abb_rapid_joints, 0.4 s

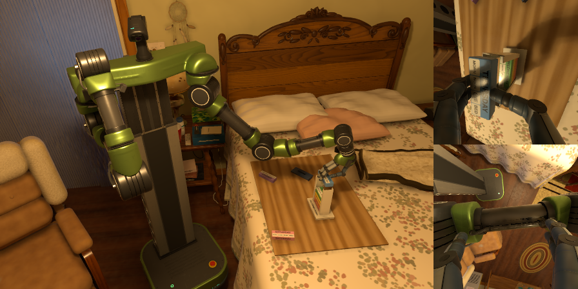R joints 0 79 129 0 111 0, 259 -219 1409, 0 0 -100, 100 0 0, 126, tips 0 -75 146, 12 74 147, -12 74 147. L joints 45 39 74 -6 -94 -162, 503 635 945, -15 -31 -94, 41 85 -34, 28, tips 0 -15 130, 12 -60 149, -12 -60 149. Torso joints 605. Base. Camera 1205 -311 1881, -74 38 -55, 49 87 -7
T_ROB_R: MoveAbsJ [0.1,79.3,129.3,0.0,111.4,0.0], vmax, fine, tool0;
T_ROB_R: g_MoveTo 126.1;
T_ROB_R: Set_thumb [0.0,-74.9,145.6];
T_ROB_R: Set_index [11.5,73.7,146.7];
T_ROB_R: Set_middle [-11.5,73.7,146.7];
T_ROB_L: MoveAbsJ [44.8,39.5,73.6,-6.5,-93.8,-162.3], vmax, fine, tool0;
T_ROB_L: g_MoveTo 28.3;
T_ROB_L: Set_thumb [0.0,-14.7,130.2];
T_ROB_L: Set_index [11.5,-60.0,149.0];
T_ROB_L: Set_middle [-11.5,-60.1,149.1];
Set_torso [604.6];
Set_base [0.0,0.0,0.0];

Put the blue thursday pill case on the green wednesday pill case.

T_ROB_R: MoveAbsJ [0.0,79.3,129.3,0.0,111.5,0.0], vmax, fine, tool0;
T_ROB_R: Set_thumb [0.0,-74.8,145.6];
T_ROB_R: Set_index [11.5,73.6,146.8];
T_ROB_R: Set_middle [-11.5,73.6,146.8];
T_ROB_L: MoveAbsJ [44.5,37.5,75.3,-7.5,-91.5,-162.1], vmax, fine, tool0;
T_ROB_L: g_MoveTo 13.4;
T_ROB_L: Set_thumb [0.0,-25.2,120.8];
T_ROB_L: Set_index [11.5,-42.8,150.8];
T_ROB_L: Set_middle [-11.5,-43.1,150.9];
Set_base [-0.1,0.1,0.0];
